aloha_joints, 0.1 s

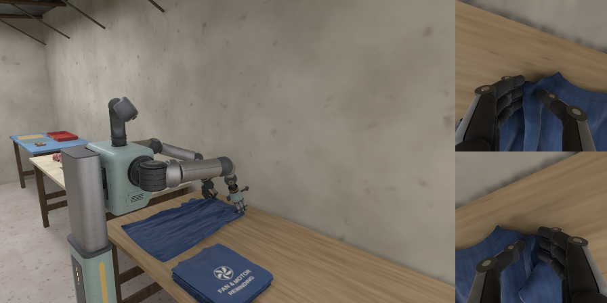R joints 87 11 -112 56 -55 -6 -115, 741 -100 29, 37 1 -93, -27 -96 -12, 23, tips 0 -18 144, 23 20 146, 0 22 147, -23 17 146. L joints 88 19 -111 61 -53 -7 -123, 743 155 30, 38 -2 -92, 19 -98 10, 23, tips 0 19 144, 23 -19 146, 0 -22 146, -23 -19 146. Torso joints 722. Base. Camera -483 -1174 804, 70 67 -24, 70 -72 1
[1.529, 0.323, -1.937, 1.063, -0.925, -0.118, -2.155, 0.19, 0.000, 0.019, 0.144, 0.023, -0.019, 0.146, 0.000, -0.022, 0.146, -0.023, -0.019, 0.146, 1.524, 0.185, -1.947, 0.980, -0.961, -0.109, -2.002, 0.18, 0.000, -0.018, 0.144, 0.023, 0.020, 0.146, 0.000, 0.022, 0.147, -0.023, 0.017, 0.146, 0.722, 0.000, 0.000, 0.000]

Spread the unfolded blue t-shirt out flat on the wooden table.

[1.530, 0.324, -1.937, 1.059, -0.925, -0.116, -2.158, 0.37, 0.000, 0.034, 0.145, 0.023, -0.030, 0.147, 0.000, -0.031, 0.146, -0.023, -0.030, 0.147, 1.525, 0.189, -1.948, 0.984, -0.960, -0.110, -2.003, 0.37, 0.000, -0.033, 0.145, 0.023, 0.030, 0.147, 0.000, 0.031, 0.147, -0.023, 0.031, 0.146, 0.722, 0.000, 0.000, 0.000]
